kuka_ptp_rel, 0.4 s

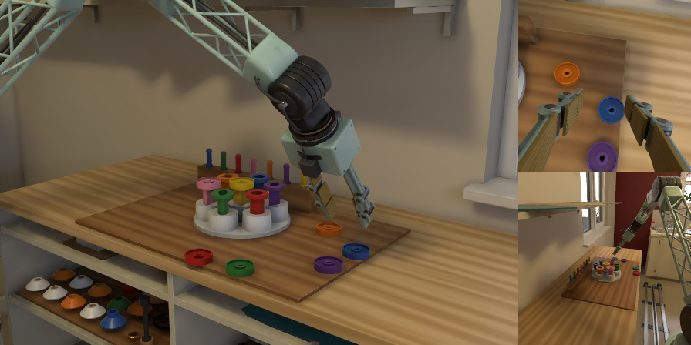R joints 71 45 80 42 52 -97, 513 -845 985, 55 2 -83, 1 -100 -2, 72. Torso joints 43. Base. Camera -573 -1493 1423, 75 61 -27, 63 -78 0

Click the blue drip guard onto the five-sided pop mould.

PTP_REL {A1 0.32, A2 2.65, A3 -1.75, A4 1.02, A5 -0.13, A6 -1.50}
